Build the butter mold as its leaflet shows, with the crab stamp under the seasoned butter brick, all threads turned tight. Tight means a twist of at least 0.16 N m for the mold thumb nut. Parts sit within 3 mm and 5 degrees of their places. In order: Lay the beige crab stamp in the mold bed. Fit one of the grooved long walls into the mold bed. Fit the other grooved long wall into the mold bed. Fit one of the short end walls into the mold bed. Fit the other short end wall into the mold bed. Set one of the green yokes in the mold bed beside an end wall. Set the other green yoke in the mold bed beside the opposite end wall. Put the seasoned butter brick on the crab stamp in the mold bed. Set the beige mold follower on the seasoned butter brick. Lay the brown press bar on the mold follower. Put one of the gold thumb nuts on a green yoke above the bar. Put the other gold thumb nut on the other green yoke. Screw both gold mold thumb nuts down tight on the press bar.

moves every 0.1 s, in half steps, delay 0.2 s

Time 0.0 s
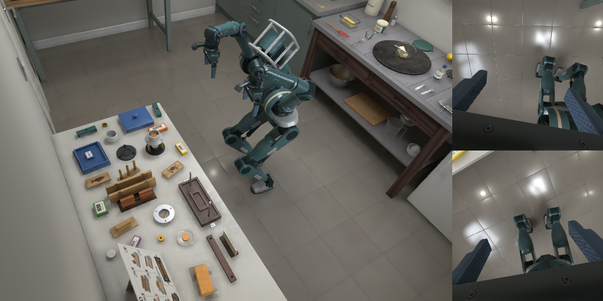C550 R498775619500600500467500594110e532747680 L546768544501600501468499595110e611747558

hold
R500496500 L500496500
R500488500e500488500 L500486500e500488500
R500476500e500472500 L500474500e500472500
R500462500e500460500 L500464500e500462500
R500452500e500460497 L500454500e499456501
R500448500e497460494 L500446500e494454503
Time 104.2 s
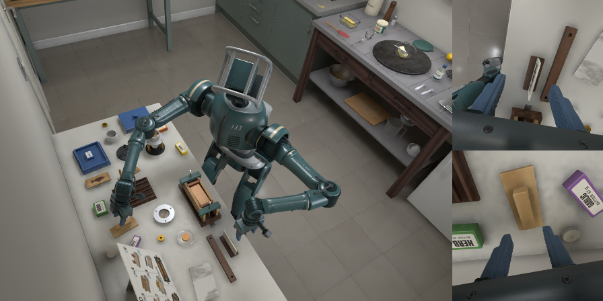C550 R407840428480597484562500421044e429777510 L543818407500600500413500450062e616764425

R503554497500500500495
R501548499
R500542500500500500491
R500540500
R500532500
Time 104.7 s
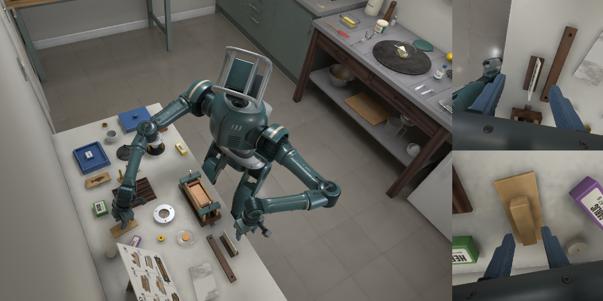C550 R407851428480597484562500421034e431782509 L543818407500600500413500450062e616764425

hold
hold
R500498500499500501476
hold
hold
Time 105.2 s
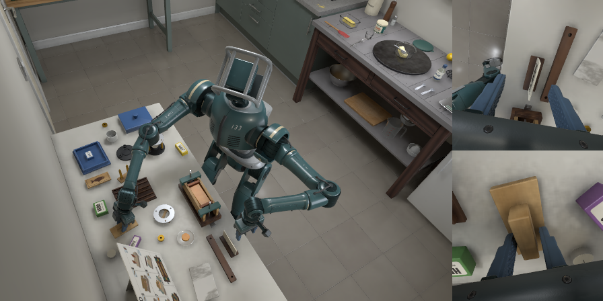C550 R407856428480597484562500421029e433786508 L543818407500600500413500450062e616764425

hold
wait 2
R500454500
R500408500
R500386500
R504390502
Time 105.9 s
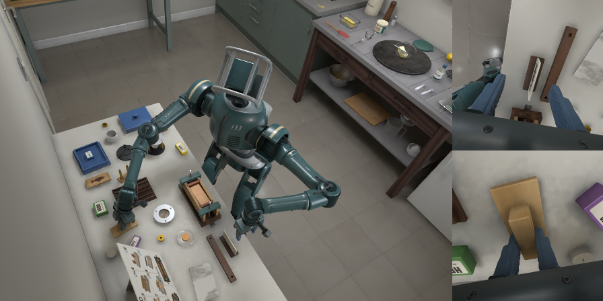C550 R407853428479596484562500421022e431784509 L543818407500600500413500450062e616764425

R511390503501496499500
R525398510501488499500
R544412519500478500500
R564434526500470500500
R574462530501466499500
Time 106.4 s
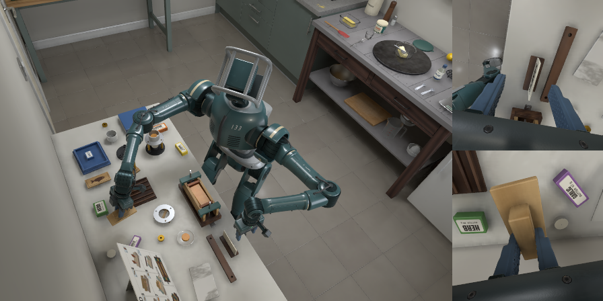C550 R410823429480597483565500424022e426769513 L543818407500600500413500450062e616764425

R579484533501462499500
R581496532501462499500
R581500532500462497500
R581502532500462497500
R581502532501464499500e492494515
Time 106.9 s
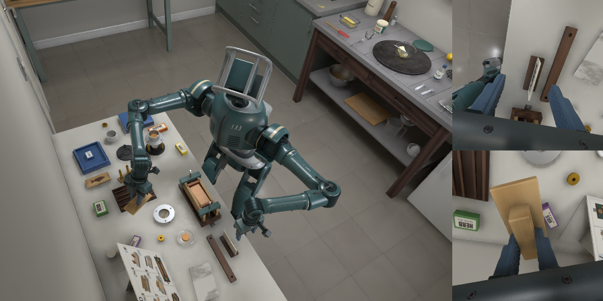C550 R429813437486596478586501448022e420763522 L543818407500600500413500450062e616764425

R582502533500462500500e495494510
R582500533500462500500e498496504
R579500533501462499500e500500500
R579500533501462499500e500498500
R579500533501464499500
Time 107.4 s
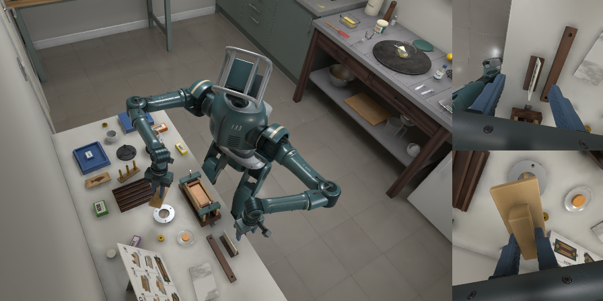C550 R451814446495596474598501481022e418762526 L543818407500600500413500450062e616764425

R582500533500462500500
R581498535500462500500
R581500535500462500500
R581502535501464499500
R581504535501462499500
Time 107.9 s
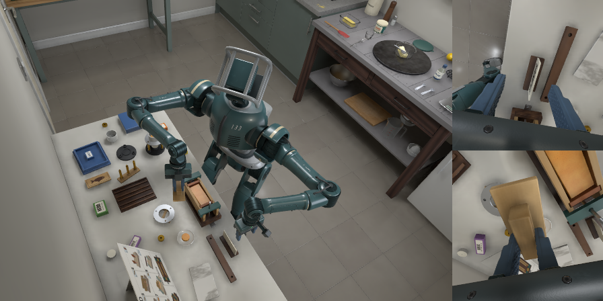C550 R473814455504597474599501516022e419762524 L543818407500600500413500450062e616764425

R576514533500464497500
R568522530499468499500
R542518519500480500500
hold
hold
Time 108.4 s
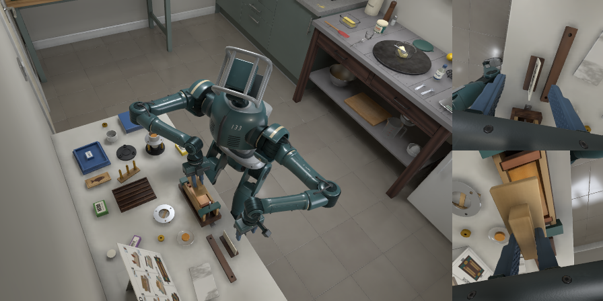C550 R493817464512596477588500548022e423764518 L543818407500600500413500450062e616764425

hold
hold
R501532501
R501562501
R500566503
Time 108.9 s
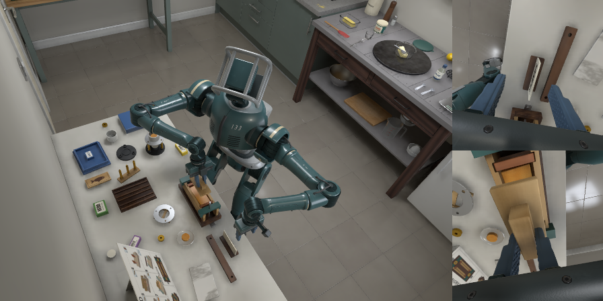C550 R495817465513597477586500551022e424764517 L543818407500600500413500450062e616764425

R499556501e499526499
R500542500e499518499
R500532500e499514501
R500528500e501516499
R500524500e501512499
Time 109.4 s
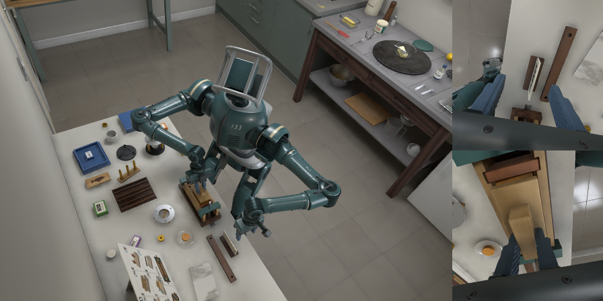C550 R495832465513597477586500550022e424772516 L543818407500600500413500450062e616764425

R501514501 Le501494501
hold
R500500500501500499500
hold
hold
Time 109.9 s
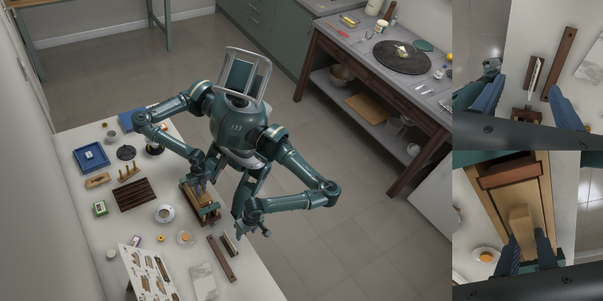C550 R495837465513597477586500550022e424774516 L543818407500600500413500450062e616763426

R500500500500500500511
hold
hold
hold
hold
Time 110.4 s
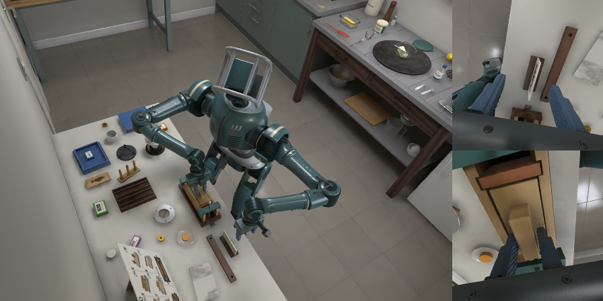C550 R495837465514597478586500550032e424774516 L543818407500600500413500450062e616763426

hold
R490458507 L459502500500500500497
R478418517500496500500 L418508499500500500496
R459414535501492501500 L405520500500502500497
R441436551504490502500 L414532500
R428460563504488502500 L429550500499502501497
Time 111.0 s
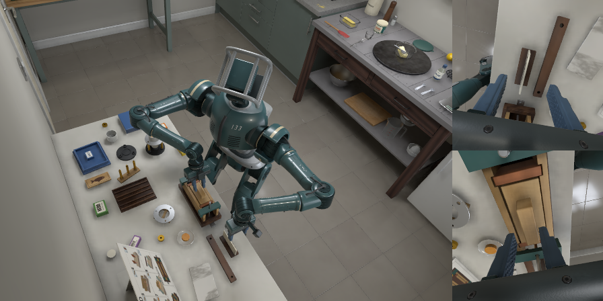C550 R492826468514597478585500552033e422770519 L532820407500600500413500450056e608760421

R420482570504486502503 L445564499
R417494573506486503500 L465574500500500500497e457516485
R417500573506486503500 L480578499e469516490
R417502573504486504500 L492580500499500501497
R417502573503486503500 L497574500
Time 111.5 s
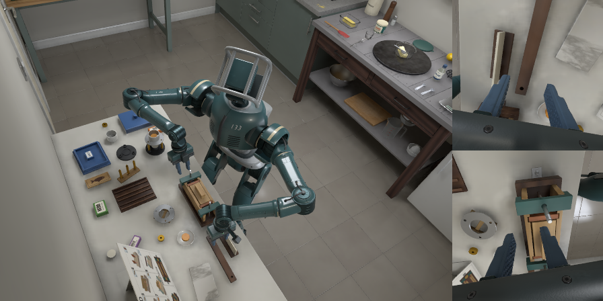C550 R471818485514597483579500562036e410766544 L517835407501600500413501451050e590761415

R417500573503486503500e503506622 L500544500500500500497
R416500574506484503503e512504617 L500516500
R417500573504484504500e520506611 L500500500500500500497
R416502571504486504500
R418500570504486504500
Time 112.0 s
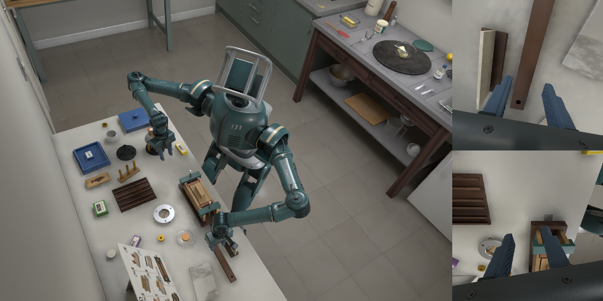C550 R449819505513598487569500572039e409768577 L516848407500600500413500451041e586765413

R416500571504486504500
R416500571504484504500
R415500573504484504503
R416502571504486504500
R416502571504486504500
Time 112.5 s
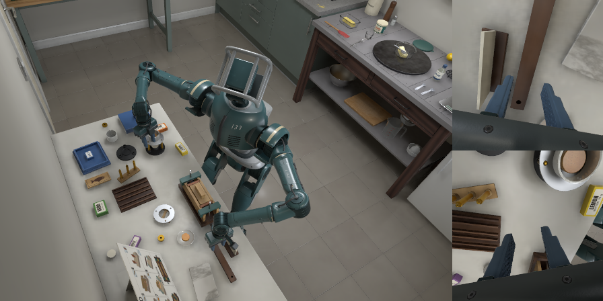C550 R426819525511599492559500581039e418771602 L516848407501600500413501451041e586765413

R416500571503484506500
R416500571501484504500
R418500570503486503500e522506524
R416500571504486504500e516506518
R416500571503486506503e512504513
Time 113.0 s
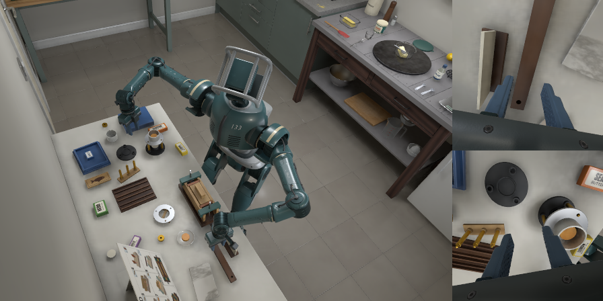C550 R403819544509599495548500588042e427771615 L516848407501600500413500451041e586765413

R416500571503486506500e508502509
R416500571503484506500e503500503
R415500570503484506500e497500497
R415502570503486506500
R416504571503486506500
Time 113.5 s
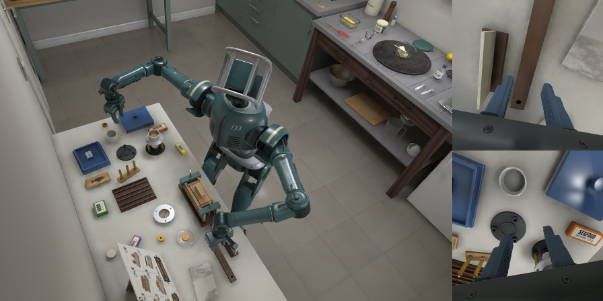C550 R381819563506600498536500593045e430772618 L516848407501600500413501451041e586766413

R418510567503486506500
R422520563503486506503
R431540558501486504500
R443560547501490504500
R460576531501492504500
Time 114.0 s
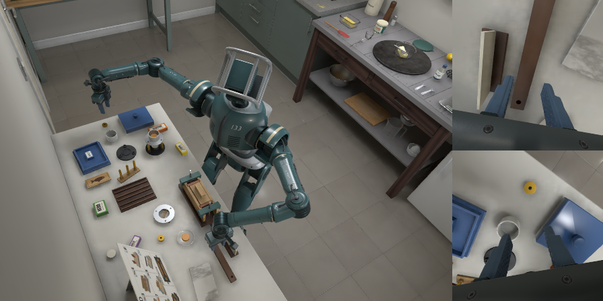C550 R359822582502600499524500597048e427772614 L516848407501600500413501451041e586766413

R475586517
R487588506
R496582501
R500552500e493502490
Re497496497
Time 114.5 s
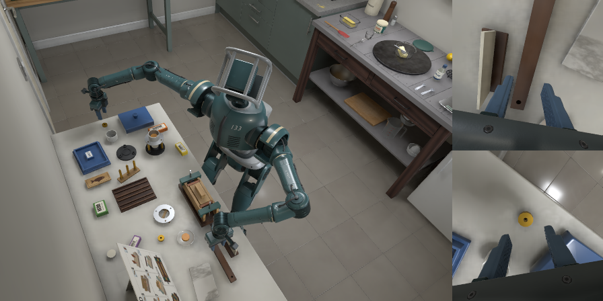C550 R351843588500600500519500598048e422774609 L516848407501600500413501451041e586766413

hold
hold
hold
R500500500
L500516503
L500548506499502501500
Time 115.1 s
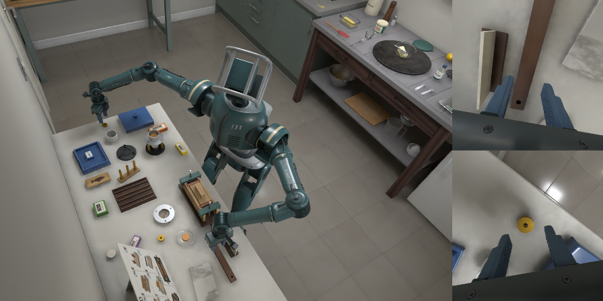C550 R351848588500600500519500598048e421774607 L516848407501600500413501451041e586765413

L500566508
L500562506500502500500
L500542500
L500518500
hold
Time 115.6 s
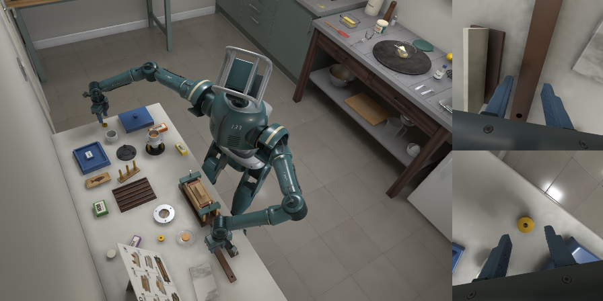C550 R351848588500600500519500598048e421774607 L516859408500600500412500452041e583770413

hold
L500500500500500500474
hold
hold
hold
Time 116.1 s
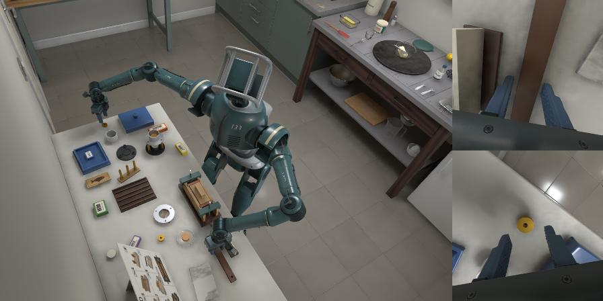C550 R351848588500600500519500598048e421774607 L516862408500600500412500452036e583771412

hold
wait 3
L499454499
L499410499
L500388500e525454507
L501394504e521454508
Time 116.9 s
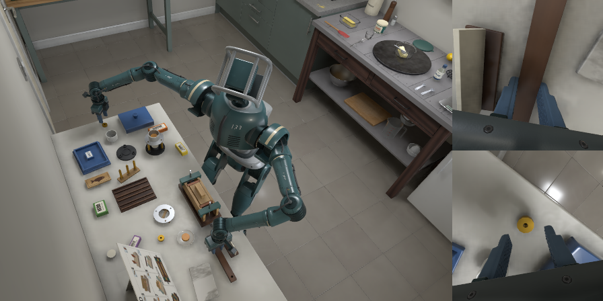C550 R351848588500600500519500598048e421774607 L516859408500600500412500452027e584770413

L497394508e515460508
L492398518e510462508
L484406536501498501500e501460507
L478420558
L470442576
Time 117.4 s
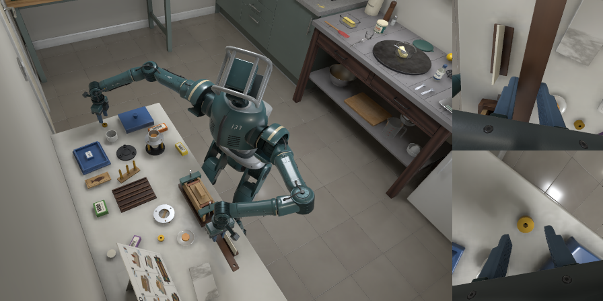C550 R351848588500600500519500598048e421774607 L516829410500600500412500452027e589759415

L463466590501500499500
L462484597
L460494599
L461500600e430476504
L461500600e425474509
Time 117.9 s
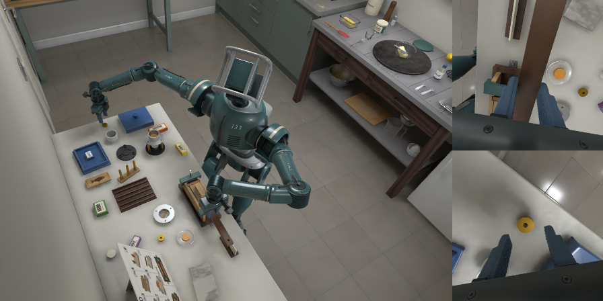C550 R351848588500600500519500598048e421774607 L508816430500600500413500451027e581751415

L460500602503498500500e416478515
L460500602e414480519
L462502597
L463504596
L465514589
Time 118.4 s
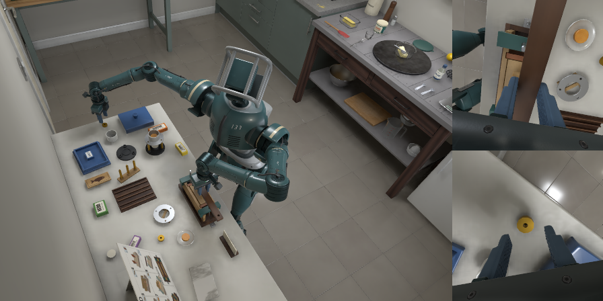C550 R351848588500600500519500598048e421774608 L497816457501600500413501450027e559745418

L471522575
L482518546
hold
hold
hold
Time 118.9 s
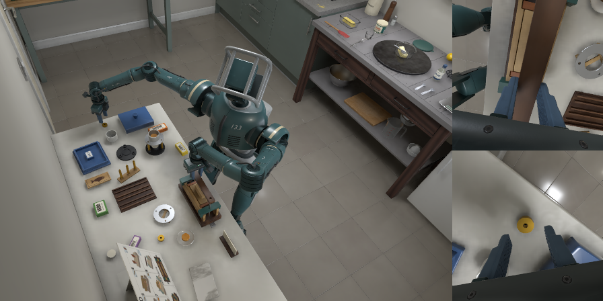C550 R351848588500600500519500598048e421774608 L490820478501600500413501450027e539744425

L500500500
hold
L500504500499500499500
L500512497
L499520496497500497500
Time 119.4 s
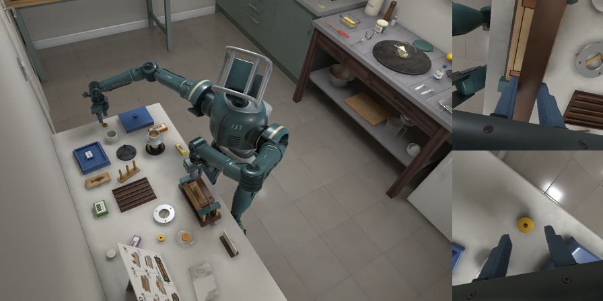C550 R351848588500600500519500598048e421774607 L490820478501600501413501450027e540744425

L500524497
L500524500
L500524500
L500518500
hold
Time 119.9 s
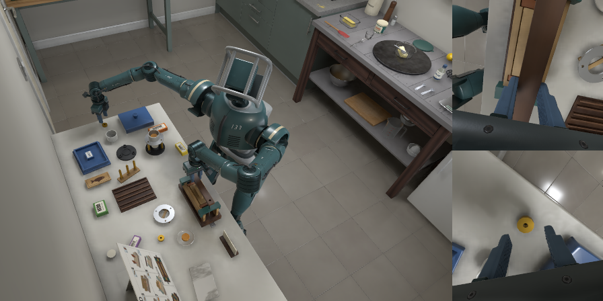C550 R351848588500600500519500598048e421774607 L489825477502600499413502450027e537746425

hold
hold
L501502499501498501500
L501506499
L503514500e497500503
L501518501
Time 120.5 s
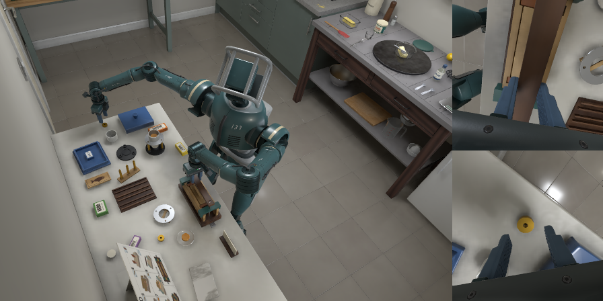C550 R351848588500600500519500598048e421774607 L490827477502600500413501450027e537748425

L500520500
L500522500
hold
L500506500
hold
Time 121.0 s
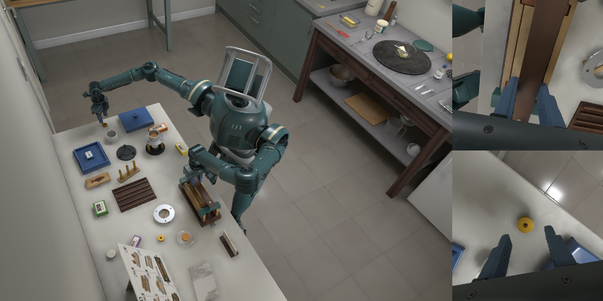C550 R351848588500600500519500598048e421774608 L490832477502600499414501449027e536749425

hold
L500496500
L500492500
hold
hold
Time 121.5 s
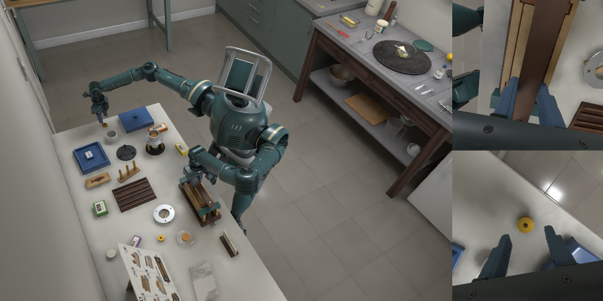C550 R351848588500600500519500598048e421774608 L490832477502600500414501450027e536749425

hold
L500504500
L500508500500502500500
hold
L500502500
hold
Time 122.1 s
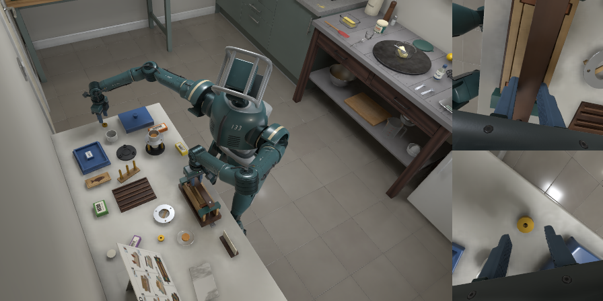C550 R351848588500600500519500598048e421774608 L490832477502600500413501450027e536750425

hold
L500498500
L500494500
hold
L500496500
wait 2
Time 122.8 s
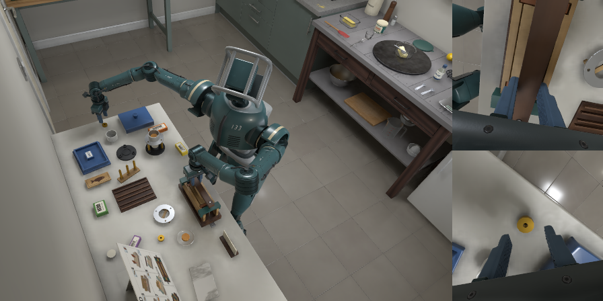C550 R351848588500600500519500598048e421774608 L490832477502600500413501450027e536749425

L500504500
L500510500
L500508500499500499500
hold
hold
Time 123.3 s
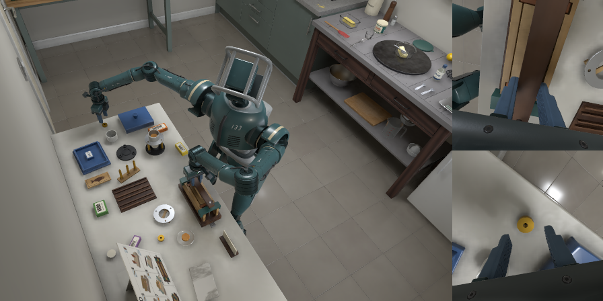C550 R351848588500600500519500598048e421774608 L490833477502600500413501450027e536750425

L500502500500500500513
hold
hold
hold
hold
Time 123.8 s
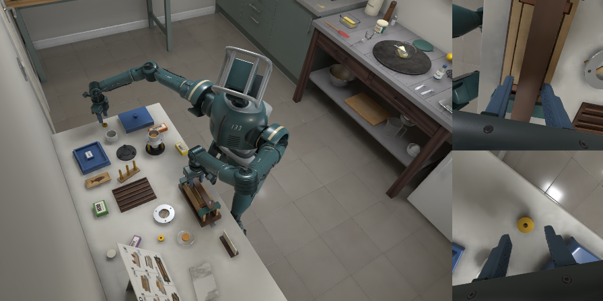C550 R351848588500600500519500598048e421774608 L490833477502600500413501450040e535750425

hold
L489458485500484500500
L480420467500466500500
L470428449501446501500
L462460435501430501503
L454482426501422501500e513486499
L455494424500422500500e501494501
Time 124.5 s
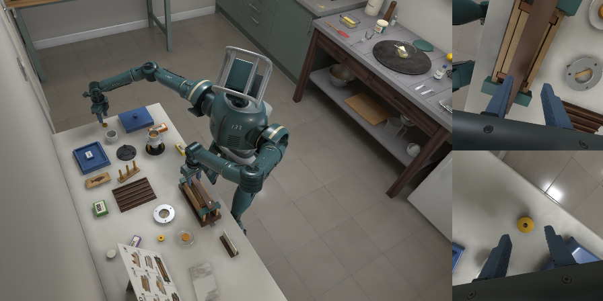C550 R351848588500600500519500598048e421774608 L486821471502600500427501432040e540745424

L455498427500424500500e496500501
L455500424500422500500
L457500426499422501500
L455500427499424501500
L455500427499424501503
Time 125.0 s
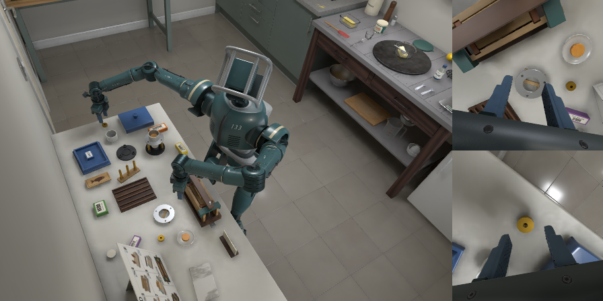C550 R351848588500600500519500598048e421774607 L474819451501600501491501400043e541744424

L457502426499424501500
L457506426499424501500
L457514429500424500500
L461538433500430500500
L464562440499438501500
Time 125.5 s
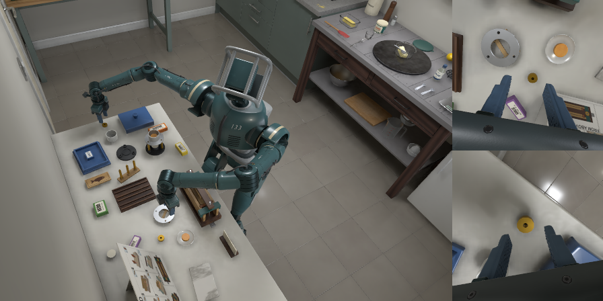C550 R351848588500600500519500598048e421774607 L461819431500600500559500420046e535747426

L475578458499456501500
L486586475499476501500
L494592487499490501500
L497586497499496501500
L499554499
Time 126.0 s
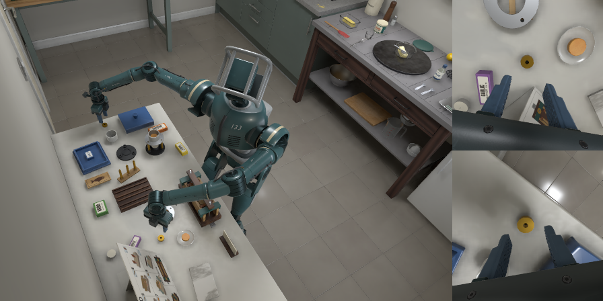C550 R351848588500600500519500598048e421774607 L453836418500600501590500457046e525761429

hold
L500500500
hold
L501502501
L501514507e497500503
